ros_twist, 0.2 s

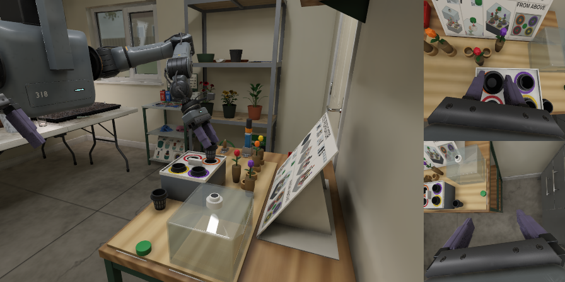R 382 -334 286, 44 21 -87, 16 -98 -15, 94. L 553 166 170, 57 -9 -81, -15 -99 0, 42. Base. Camera 850 -554 436, -36 88 -32, 93 38 0

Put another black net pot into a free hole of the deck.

right_twist: {linear: {x: 0.000, y: 0.000, z: 0.000}, angular: {x: 0.00, y: 0.00, z: 0.00}}
right_gripper: {position: 0.094}
left_twist: {linear: {x: 0.005, y: 0.000, z: -0.085}, angular: {x: -0.01, y: 0.04, z: 0.00}}
left_gripper: {position: 0.034}
cmd_vel: {linear: {x: 0.000, y: 0.000}, angular: {z: 0.00}}
